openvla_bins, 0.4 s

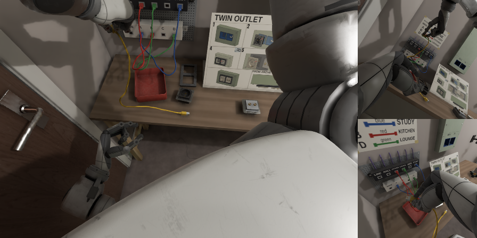R -179 -254 438, -36 3 93, 82 -48 33, 1, tips 16 38 134, 17 61 136, 7 49 68, -11 47 60. L -136 40 511, 83 -38 41, 46 88 -11, 12, tips 15 -31 134, 17 -70 135, 7 -47 80, -11 -44 71. Base. Head -31 60. Camera 1397, 0 -49 -87

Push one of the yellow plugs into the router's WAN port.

173 125 130 128 135 137 0 127 125 130 127 131 130 128 128 128 128 128 128 128 128 128 128 128 128 30 128 128 128 128 128 128 128 128 128 128 128 128 142 142 141 128 128
